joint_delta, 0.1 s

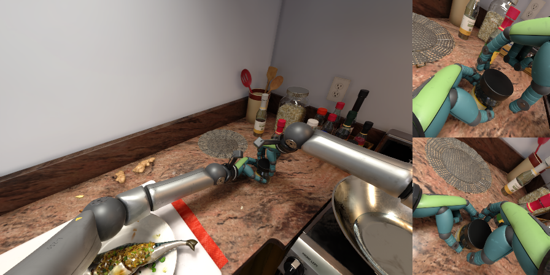R joints 82 36 -85 83 61 -60 38, 677 -148 997, -1 -2 -100, 97 26 -1, 75, tips 14 1 124, 24 92 125, 6 92 126, -10 41 65, -21 39 59. L joints 61 12 -77 64 60 -15 74, 680 -142 946, -1 -88 -47, -100 0 1, 54, tips 15 -11 125, 24 -79 126, 6 -80 126, -10 -43 55, -22 -42 50. Camera 138 11 1470, 82 10 -56, 12 -99 0

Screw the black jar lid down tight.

R498507511438689564169501t500500500i500500500m500500500r500499501l500500500 L500500499499503501499485t504451484i498527493m500527492r500501500l501500500
